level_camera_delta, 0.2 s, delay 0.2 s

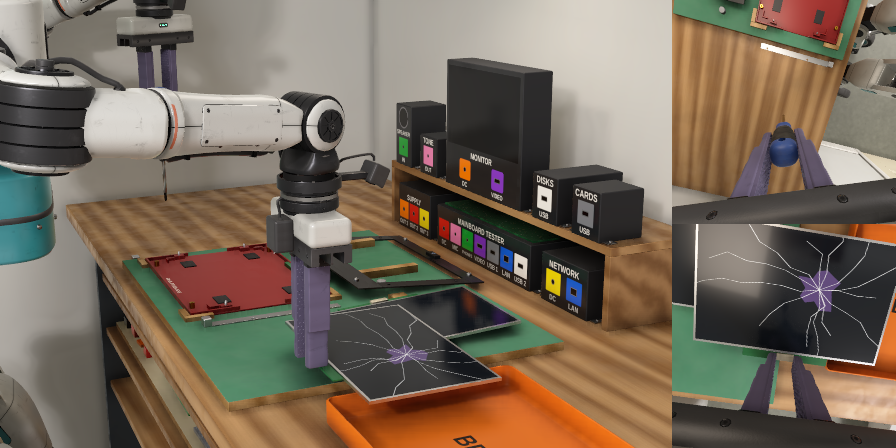R -35 431 1082, -1 100 0, 38 1 -93, 23. L -314 265 1807, 0 100 0, -70 0 -71, 31. Base. Camera 489, 0 25 97, 100 2 0

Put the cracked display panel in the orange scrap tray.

R549499411500500499477 L500500500500500500469 B500500500
